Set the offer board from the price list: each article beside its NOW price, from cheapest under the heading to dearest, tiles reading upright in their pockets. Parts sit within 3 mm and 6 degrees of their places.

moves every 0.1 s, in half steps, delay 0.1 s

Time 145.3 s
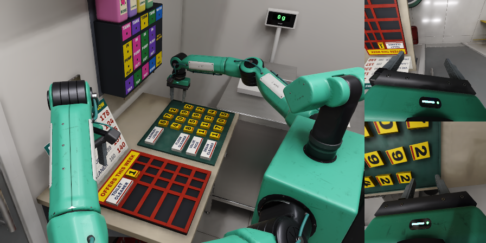C533 R502698601500600500405500530053e579629550 L444632388500600500448500415110e473609306

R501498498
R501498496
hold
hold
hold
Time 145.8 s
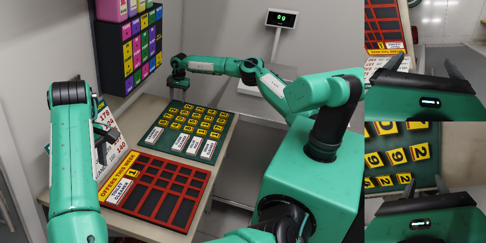C533 R501698601500600500405500530053e579629550 L444632388500600500448500415110e473609306

R491492456500498500496
R482488417
R482492414
R488502439
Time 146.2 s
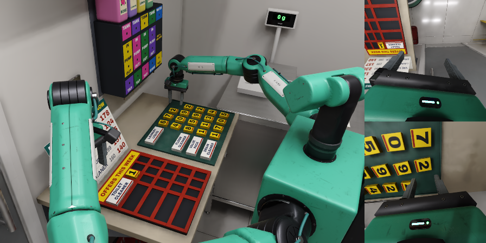C533 R499697591500600500404500529049e581626550 L444632388500600500448500415110e473609306

R494506468
hold
hold
R503498500
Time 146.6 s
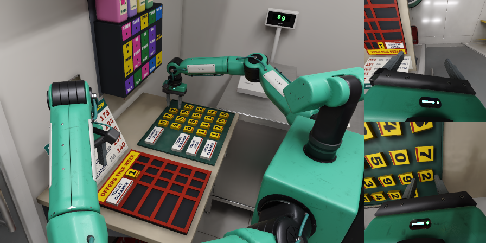C533 R497698585501600500404500529049e582625550 L444632388500600500448500415110e473609306

R503500500499500502504
R502508501
R502516501
R500520500e486508495
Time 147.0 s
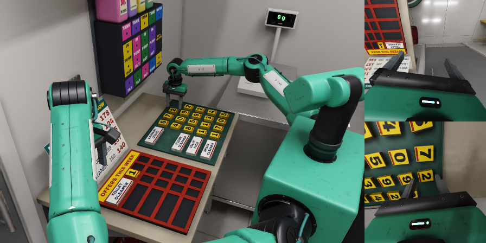C533 R497699585500600500404500529053e582625551 L444632388500600500448500415110e473609306

R501520498
R501516498
R503514500
R503508500
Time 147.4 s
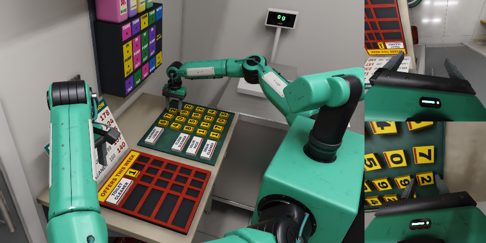C533 R497703585500600500404500529053e581627550 L444632388500600500448500415110e473609306

hold
hold
R501498498500500500460
R501498498500500500460
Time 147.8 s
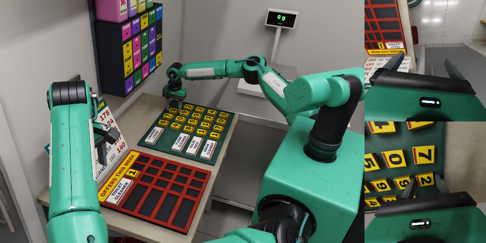C533 R497704585500600500404500529053e581627550 L444632388500600500448500415110e473609306

R501498498500500500460
R503498500500500500490
R503494500500500500490
R504474498500500500490
R500452493
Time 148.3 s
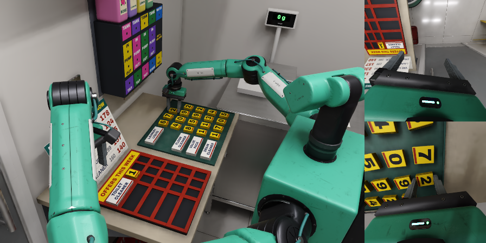C533 R497704585500600500404500529043e581627550 L444632388500600500448500415110e473609306

R492452467
R485468434
R477480410501502498500
R473486400e482476484
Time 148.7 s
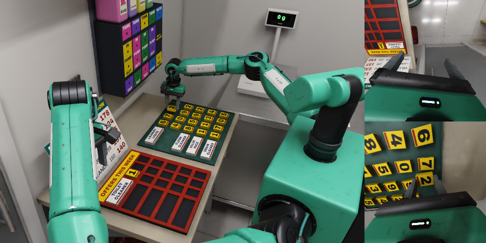C533 R494696576500600500404500529043e582623550 L444632388500600500448500415110e473609306

R472488397500502500500e476476482
R474490395e472480481
R474492395499502502500e470484480
R474494395e464486478
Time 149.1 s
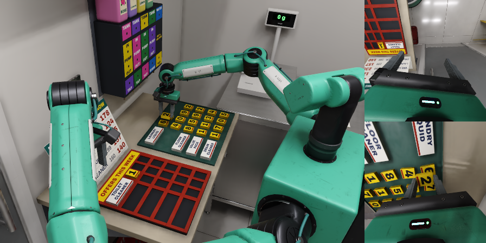C533 R487694555500600501405500531043e578617547 L444632388500600500448500415110e473609306

R472496397
R471496396
R472500397500502500500
R474500398
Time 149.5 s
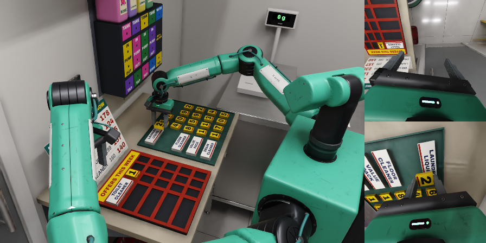C533 R481693533500600500405500531043e571614542 L444632388500600500448500415110e472609306

R474500395e450490460
R474500395499502502500e448490456
R474500395
R474502398
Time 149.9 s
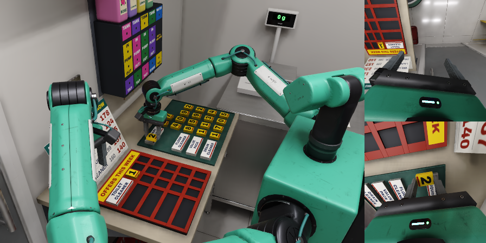C533 R474694512500600501406500533043e562611535 L444632388500600500448501415110e473609306

R474506398498502499500
R473508400
R475508404e446506445
R479510414e454504448
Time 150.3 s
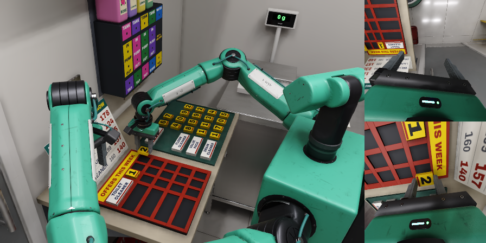C533 R467695490501600500406501534043e551612525 L444632388500600500448501415110e473609306

R485510434
R491508456499502502500
R497504480
R501500496
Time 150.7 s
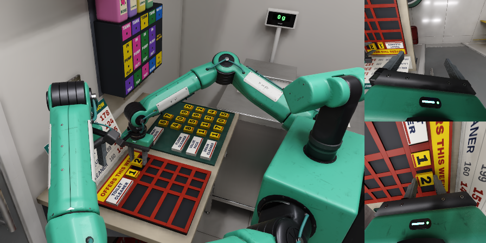C533 R463697478500600500406500535043e543612516 L444632388500600500448501415110e473609306

hold
hold
hold
hold
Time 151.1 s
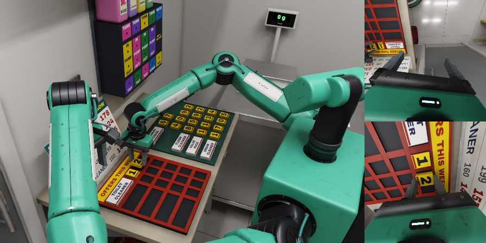C533 R463698478500600500406500535043e543612516 L444632388500600500448501415110e472609306

hold
R503498502
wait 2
R504498501
hold
R504504501
R504516501500498500500
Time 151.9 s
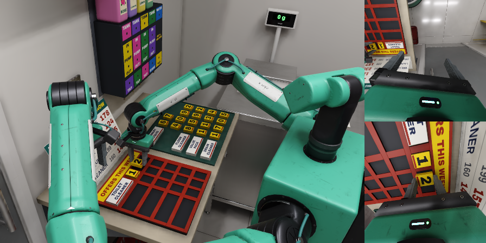C533 R464698478500600500406500535043e543612516 L444632388500600500448501415110e473609306

R504522501
R502520501
R502512501
R503506500
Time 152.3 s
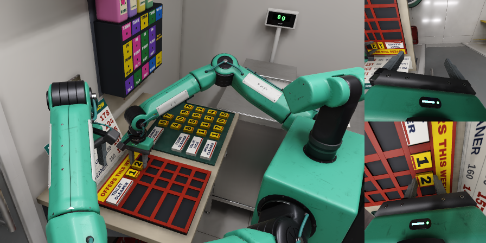C533 R464701478500600500406500534043e542614516 L444632388500600500448501415110e473609306

hold
hold
hold
R504500501500500500510
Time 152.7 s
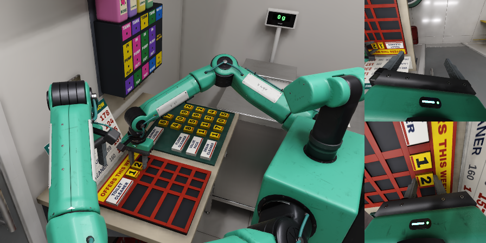C533 R464702478500600500406500534043e542615516 L444632388500600500448501415110e472609306

R504500501500500500506
hold
hold
R502486501
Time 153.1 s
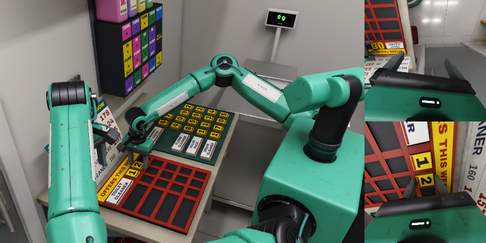C533 R464702478500600500406500534049e542615516 L444632388500600500448501415110e473609306

R502464501
R511454518500500500504
R527464548500502500500
R540478577e544488548
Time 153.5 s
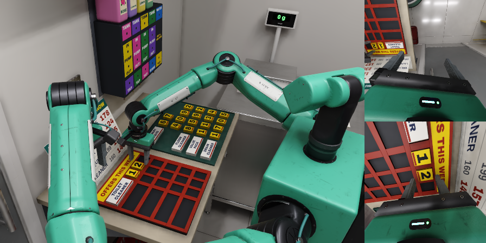C533 R465696480500600500406500534053e544612517 L444632388500600500448501415110e473609306

R546488595500502500500e554490555
R549492602500502500500e558494556
R550494603500502500500e561498556
R552496601500504500500
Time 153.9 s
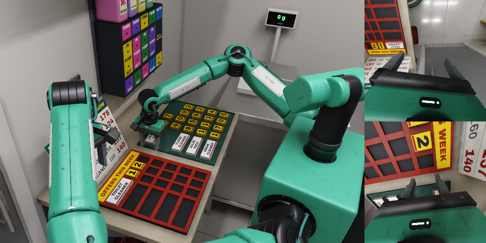C533 R474694500500600500407500536053e556609529 L444632388500600500448501415110e472609306

R552496601
R549500602
R550502603501502498500
R550504603e555510536
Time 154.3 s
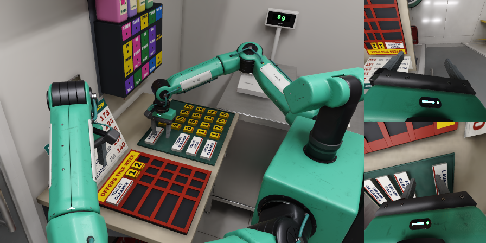C533 R485694521500600500407500537053e570610540 L444632388500600500448501415110e473609306

R550504600500504500500e556506532
R548506596
R546510592
R538512576502502501500e541536528
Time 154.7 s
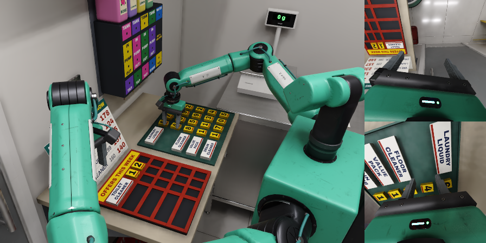C533 R495695541500600500408500539053e583612547 L444632388500600500448501415110e473609306

R528512556e529534522
R517508530501502498500e512524511
R506500512
hold
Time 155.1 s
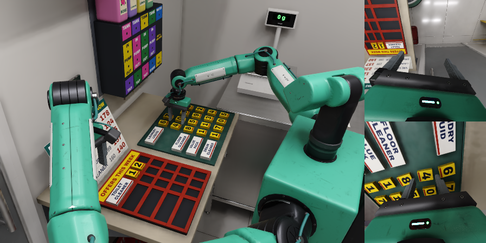C533 R500698551500600500408500540053e590617552 L444632388500600500448500415110e473609306

R501498498
hold
hold
R501516498
R500532497
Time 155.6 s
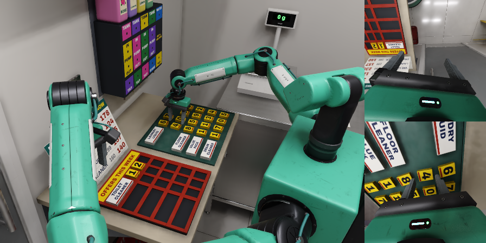C533 R500698551500600500409500540053e590618552 L444632388500600500448500415110e473609306

R501532498
R501520498
R503510500
hold
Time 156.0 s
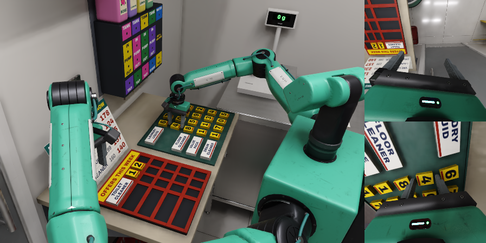C533 R500704551501600500409500540053e589620552 L444632388500600500448500415110e472609306

hold
R501498498499500502460
R501498498499500502460
R503498500500500500460
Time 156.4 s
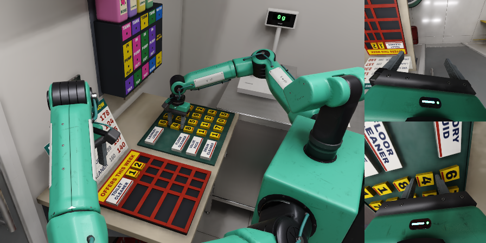C533 R500704551500600500409500540053e589621552 L444632388500600500448500415110e473609306

hold
hold
R501498498500500500460
R501494498500500500490
